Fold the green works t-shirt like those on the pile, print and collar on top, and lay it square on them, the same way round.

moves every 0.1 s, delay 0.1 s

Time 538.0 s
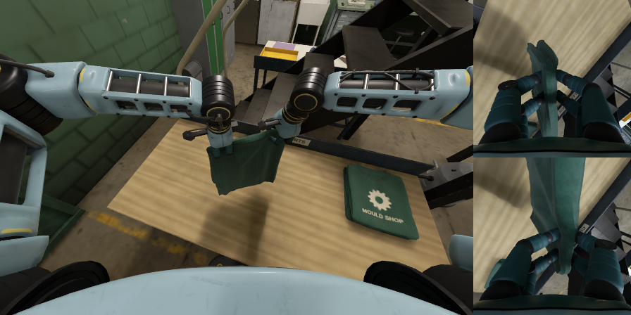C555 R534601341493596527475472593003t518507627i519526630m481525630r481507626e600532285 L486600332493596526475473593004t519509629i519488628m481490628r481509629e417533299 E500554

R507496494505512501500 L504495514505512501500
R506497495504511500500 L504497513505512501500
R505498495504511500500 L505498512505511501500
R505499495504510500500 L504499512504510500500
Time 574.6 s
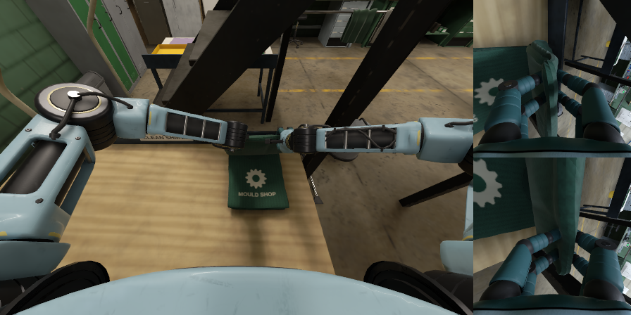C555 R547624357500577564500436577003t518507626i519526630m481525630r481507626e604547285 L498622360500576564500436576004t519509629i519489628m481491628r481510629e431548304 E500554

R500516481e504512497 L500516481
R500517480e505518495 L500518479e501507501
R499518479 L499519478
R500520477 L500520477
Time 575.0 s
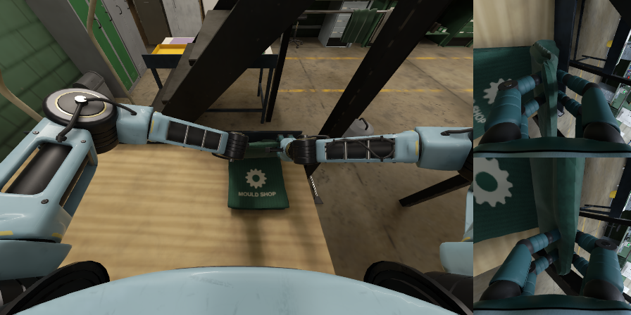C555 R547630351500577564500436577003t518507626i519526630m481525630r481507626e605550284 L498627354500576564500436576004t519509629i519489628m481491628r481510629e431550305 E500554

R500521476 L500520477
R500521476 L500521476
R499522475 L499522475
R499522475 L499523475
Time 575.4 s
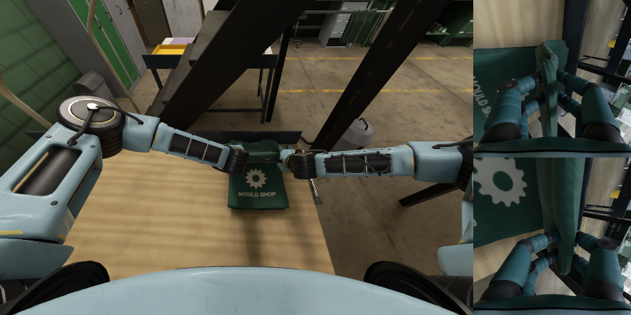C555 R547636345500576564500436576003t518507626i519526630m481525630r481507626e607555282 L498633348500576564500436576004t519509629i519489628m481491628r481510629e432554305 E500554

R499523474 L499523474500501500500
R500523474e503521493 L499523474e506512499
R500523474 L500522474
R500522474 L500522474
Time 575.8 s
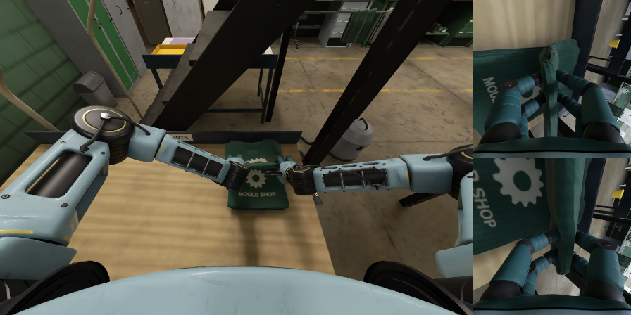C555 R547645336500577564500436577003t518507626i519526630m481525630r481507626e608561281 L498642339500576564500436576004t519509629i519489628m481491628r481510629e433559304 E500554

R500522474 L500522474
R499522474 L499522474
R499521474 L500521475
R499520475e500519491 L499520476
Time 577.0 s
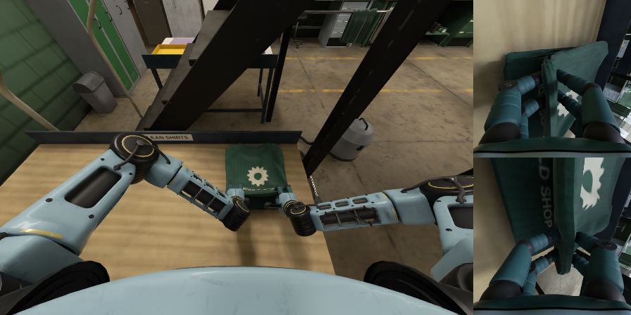C555 R547664314500577564500436577003t518507626i519526630m481525630r481507626e607576274 L498661318500576564500436576004t519509629i519489628m481491628r481510629e439574301 E500554

hold
hold
hold
R499499499
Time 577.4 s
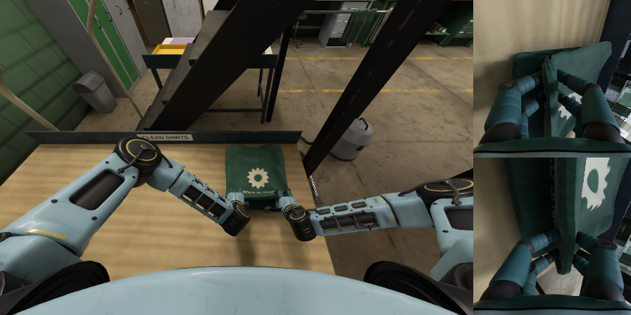C555 R547666312500577564500436577003t518507626i519526630m481525630r481507626e607578274 L498663316500577564500436577004t519509629i519489628m481491628r481510629e440576301 E500554

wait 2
L499499498
Rt501509493i500470488m500471488r500517485 Lt500485491i500524486m500524486r500474483
R499500498500500499500t501486502i500486497m500487497r500492500 L499500498t500503499i500504498m500503498r500495496
Rt501466505i500504501m500505501r500466505 L499500498500499500500t500521502i500483503m500481503r500518502
R499499497t501462504i500510501m500510501r500462505 L499500497t499525502i500477503m500475503r500524502e503498500
Rt500467501i500515502m500514502r500461502 Lt499525501i500474502m500473502r500526501
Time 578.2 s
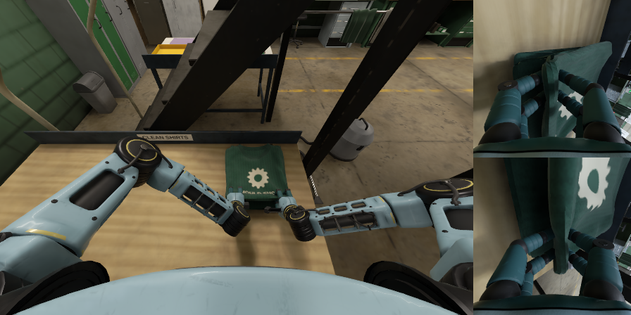C555 R547666312500577564500436577012t518494629i519522629m481522629r481497628e607578274 L498663315500577564500436577011t519515629i519487628m481488629r481513629e440576301 E500554

R499498497t500484500i500509501m500509501r500480500 L500498497t500511501i500486501m500485501r500515501
Rt500488500m500503500 Lt500502500i500495500m500495500r500505500
R500500497r500494500 L500498497
R500500497t500493501 L499498497t500498500i500501500
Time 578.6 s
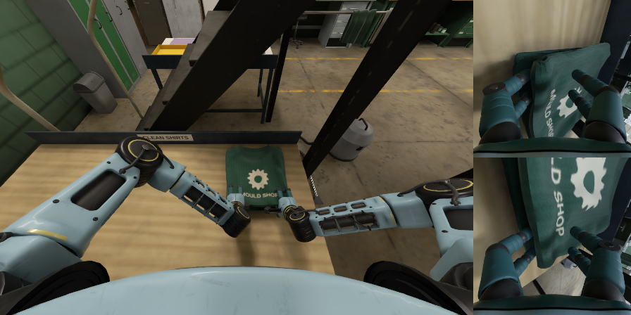C555 R547666312500576564500436576051t519467630i519534631m481534631r481467630e607578274 L498664315500577564500436577055t519536631i519465631m481464631r481535631e441576301 E500554

R499499496 L499497497m500501500
R499498495r500496501 L499497497
R499498495e503504494 L499497496
R500497496t500499500i500498500m500498500r500501501e504504492 L499496496
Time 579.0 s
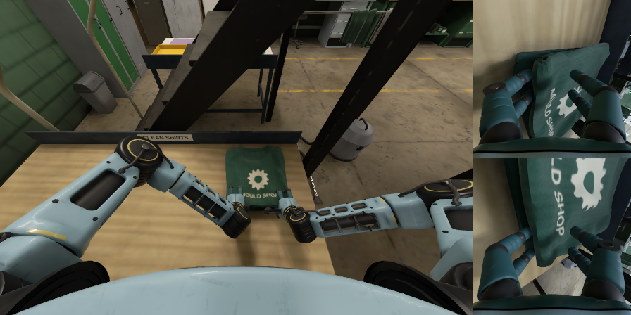C555 R547666311500577564500436577056t519462631i519535631m481534631r481464631e607578274 L498663314500577564500436577053t518534631i519465631m481465631r481535631e441576301 E500554

R500496496t500510499i500487498m500487499r500514499 L499496496
Rt500504500i500499500m500500501r500503500 L500496497
R499497497t500505499i500492499m500493499r500507499
Rt500499500i500506500m500507500r500496500
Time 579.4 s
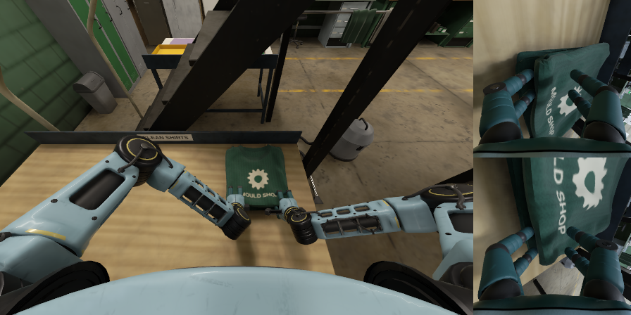C555 R547665310500577564500436577048t519466631i519529631m481529631r481468631e609578272 L498662313500577564500436577053t518534631i519465631m481465631r481535631e441575301 E500554

Ri500505500m500505500 L499499499
hold
hold
hold
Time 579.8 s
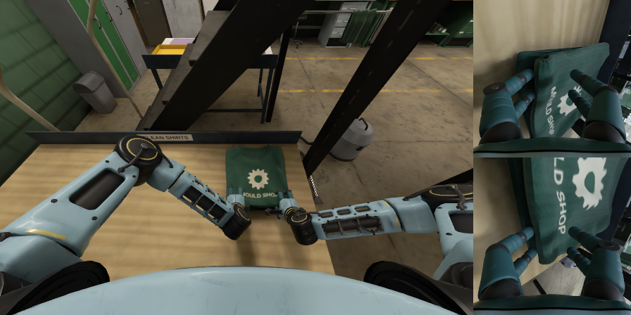C555 R547664310500577564500436577051t519466631i519533631m481533631r481466631e609578271 L498661313500577564500436577053t518534631i519465631m481465631r481535631e441575301 E500554

hold
R499497497 L499497497499500500500
R499494494499500500500 L499494494
R500490491498500500500 L499491492498500500500
R500488489497500500500 L499489490497500500500
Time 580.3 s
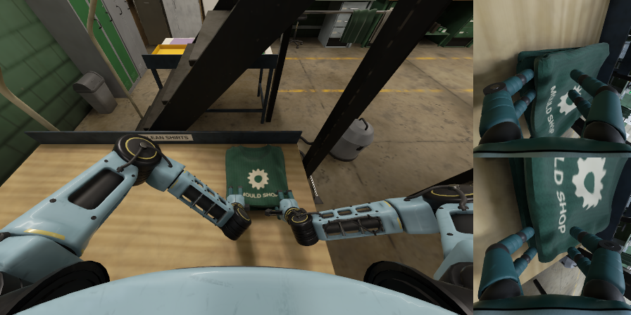C555 R547663309500577564500436577052t519466631i519534631m481534631r481466631e609578271 L498660312500577564500436577053t518534631i519465631m481465631r481535631e440575301 E500554

R500487488497501500500 L499488489497500500500
R499486487497501500500 L499487487497500500500
R499484487496500500500 L499486487497500500500
R501483487495500500500 L499485487496500500500
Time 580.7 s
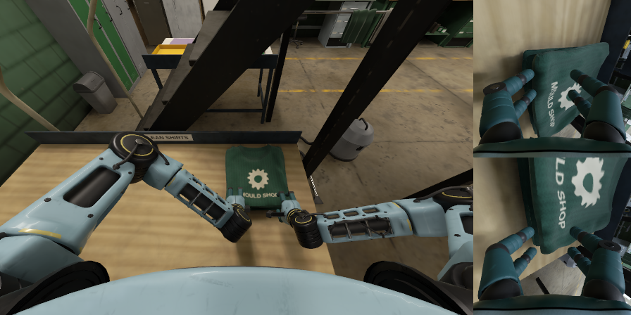C555 R547659305500579561500439579052t519466631i519534631m481534631r481466631e611576269 L498657308500579561500439579053t518534631i519465631m481465631r481535631e439573302 E500554

R503481490492500500500 L497483489492500500500
R505480492489500500500 L494482492489500500500
R506479494486500500500 L492480494486500500500e480480504
R506478495485500500500 L491480495485500500500e478477504
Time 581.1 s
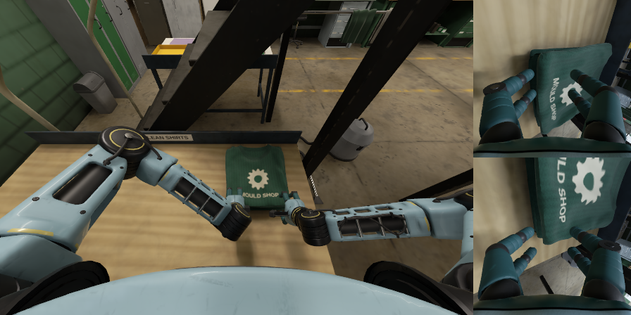C555 R548653302500585553500447585052t519466631i519534631m481534631r481466631e614572267 L497651305500585553500447585053t518534631i519465631m481465631r481535631e436570303 E500554

R506478495485500499500 L491480495485500500500
R506478495486500500500 L492481496485500499500
R507480494486500500500 L493481496485500499500
R506481495487500500500 L492482496486500499500
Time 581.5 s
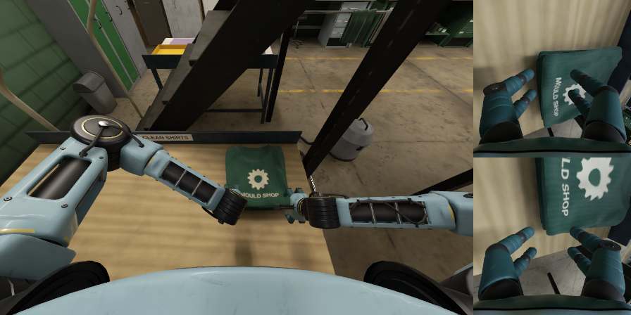C555 R551646300500593538500462593052t519466631i519534631m481534631r481466631e618565264 L494645303500593538500462593052t518534631i519465631m481465631r481535631e429563304 E500554

R506483496487500499500 L492484496487500500500
R505484496488500499500 L493485497488500500500
R504485496490500499500 L494487497490500500500
R503487497492500500500 L495489497491500500500
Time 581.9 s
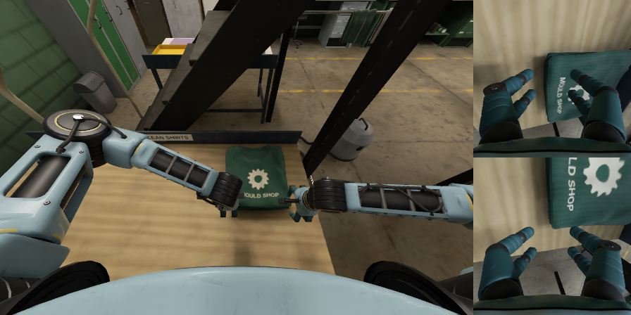C555 R553641298500597525500475597052t519466631i519534631m481534631r481466631e620560262 L492640302500597525500475597052t518534631i519465631m481465631r481535631e423559303 E500554

R502492497494500500500 L496492497
hold
R500498499
hold
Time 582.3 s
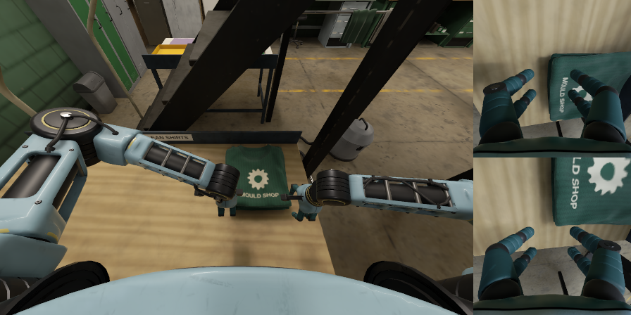C555 R554638297500598517500483598052t519466631i519534631m481534631r481466631e620559261 L491637301500598517500483598052t518534631i519465631m481465631r481535631e420557303 E500554

hold
hold
R502498500t500488500i500512500m500512500r500488500 L495498501499500500500t500512500i500488500m500488500r500512500
R504496501t500476500i500524500m500524500r500476500 L490497502t500524500i500476500m500476500r500524500
R507494502499500500500t500473501i500528501m500528501r500473501 L485496504t500528500i500471500m500471500r500529500
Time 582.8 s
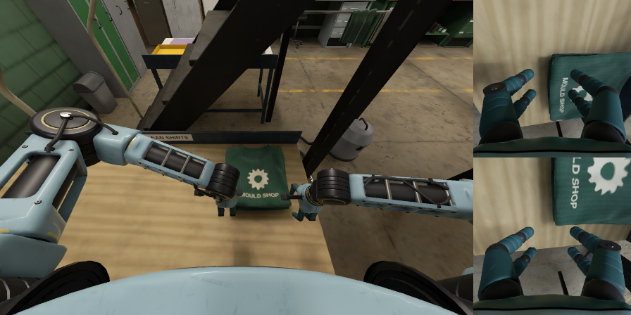C555 R554638297500598517500483598052t519466631i519534631m481534631r481466631e620558261 L491637301500598517500483598053t518534631i519465631m481465631r481535631e420557302 E500554

R508493503t500481500i500523500m500523499r500477499 L482495504499500500500t500519500i500477499m500478499r500522499
R509492503498500500500t500489499m500514499 L480495505498500500500t500511499i500487499
R510492504i500506499r500494499 L478494506
R511491505498500500500 L477494507498500500500m500498500r500502500
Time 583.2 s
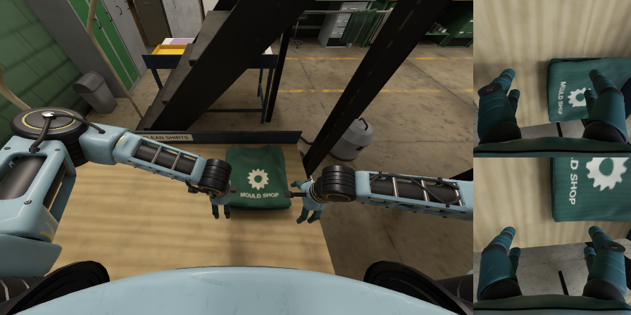C555 R557636299500599516500484599111t519436632i519564632m481563631r481437631e622557258 L486636303500599516500484599112t518564631i519435631m481436631r481564631e414556301 E500554

R512490505498500500500r500499500 L475493507498500500500e477490489
R513490505498500499500 L474493507498500500500
R514490505498500499500 L473492507498500500500
R515490506497501499500 L472492508497500500500
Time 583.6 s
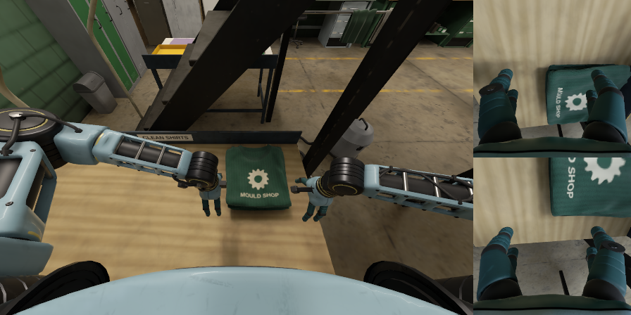C555 R561633300500599514500486599112t519434631i519566631m481566631r481434631e623556254 L478634306500599513500487599112t518566631i519434631m481434631r481566631e406553297 E500554

R515489506 L471492508
R515488506497500500500 L471492509497500500500
R515488506 L470492508
R516488506497500500500 L470492509497500500500
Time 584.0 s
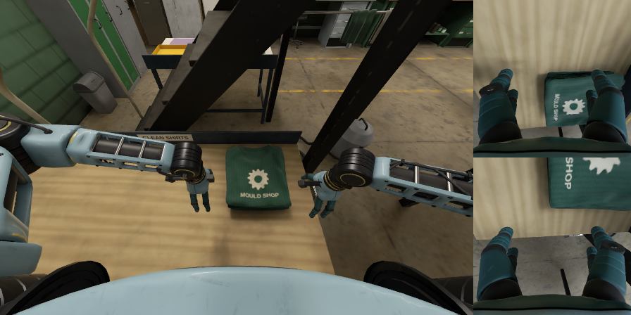C555 R566630302500599511500489599112t519434631i519566631m481566631r481434631e624554251 L469632309501599510500490599112t518566631i519434631m481434631r481566631e397551291 E500554

R516489506 L470492509
R516489506497500500500 L471492509497500501500
R515489506 L471492509
R515489506497500499500 L471492508497499500500
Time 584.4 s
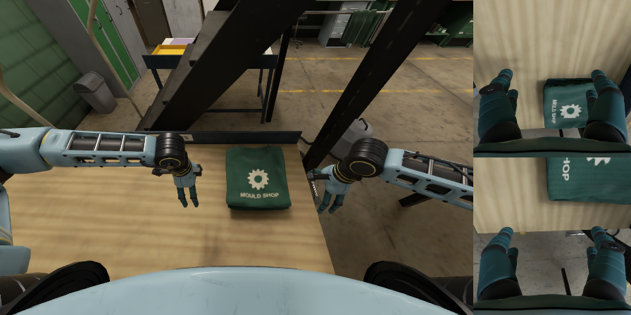C555 R572626305500600508500492600112t519434631i519566631m481566631r481434631e625553248 L459629312501600507500493600112t518566631i519434631m481434631r481566631e390550285 E500554

R515489506 L472492508
R514489506498500499500 L473492507498500500500
R513490505498500500500 L474493507498500501500
R513490505498500500500 L475493507498500501500
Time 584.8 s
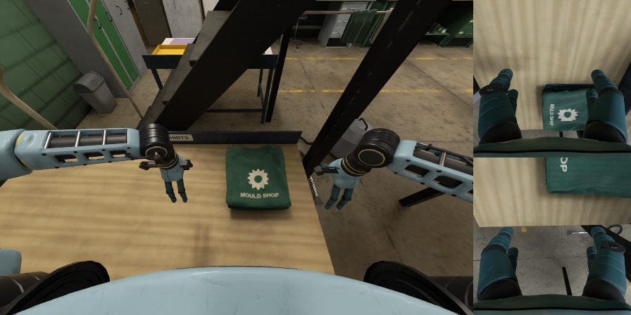C555 R577623307500600505500495600112t519434631i519566631m481566631r481434631e625553247 L450626315501600504500496600112t518566631i519434631m481434631r481566631e385549279 E500554

R512491505498500500500 L477493507498500500500e492495488
R511491504498500500500 L478494506498500500500
R510492504498500500500 L480494506498500500500
R509493503 L482495505
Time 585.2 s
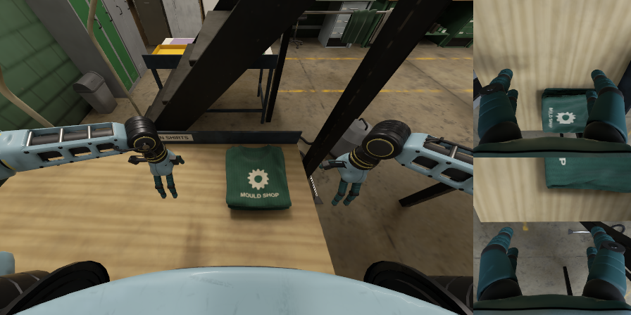C555 R581620309500600502500498600112t519434631i519566631m481566631r481434631e625552246 L442624318501600502500498600112t518566631i519434631m481434631r481566631e382548275 E500554

R508494503 L485495504
R506496501499500499500 L489497502499500500500
hold
R501499499
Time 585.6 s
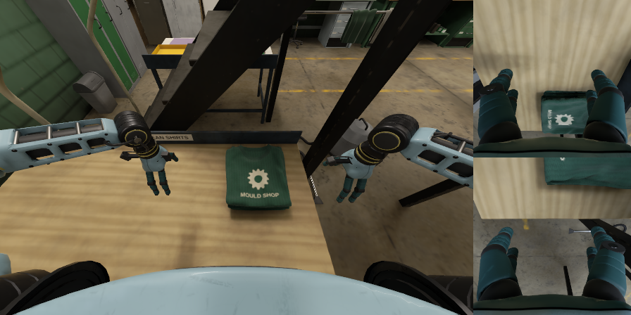C555 R584618310500600501500499600112t519434631i519566631m481566631r481434631e625552246 L437622320501600500500500600112t518566631i519434631m481434631r481566631e380547272 E500554

R500499499500500500500
hold
hold
hold
hold
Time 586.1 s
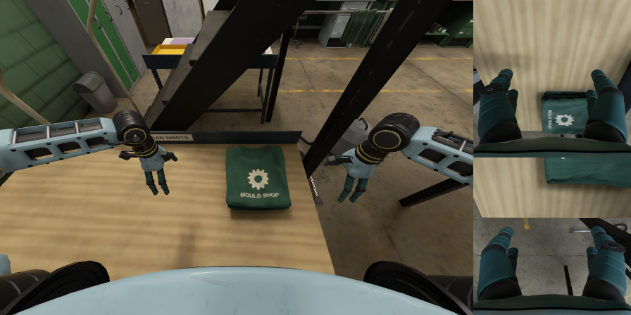C555 R584617310500600500500500600112t519434631i519566631m481566631r481434631e625552246 L437622320501600500500500600112t518566631i519434631m481434631r481566631e380547272 E500554

L501500499
hold
hold
hold
hold
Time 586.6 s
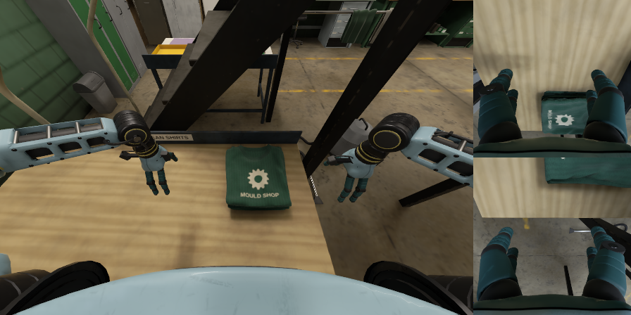C555 R584617310500600500500500600112t519434631i519566631m481566631r481434631e625552246 L437623320501600500500500600112t518566631i519434631m481434631r481566631e380547272 E500554

hold
hold
hold
hold
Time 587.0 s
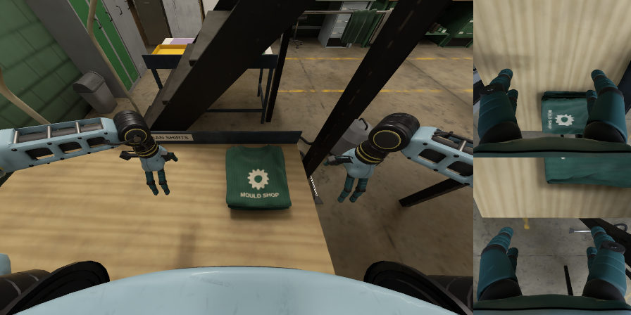C555 R584617310500600500500500600112t519434631i519566631m481566631r481434631e625552246 L437623320501600500500500600112t518566631i519434631m481434631r481566631e380547272 E500554

hold
hold
hold
hold
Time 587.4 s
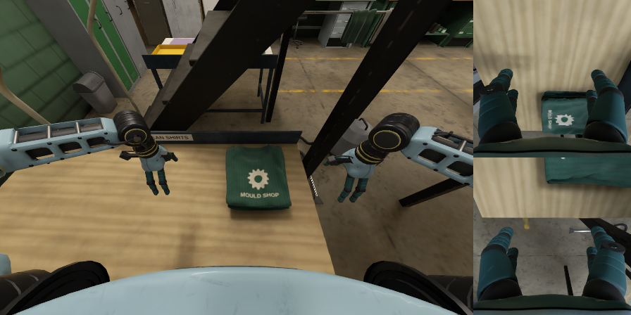C555 R584617310500600500500500600112t519434631i519566631m481566631r481434631e625552246 L437623320501600500500500600112t518566631i519434631m481434631r481566631e380547272 E500554

done
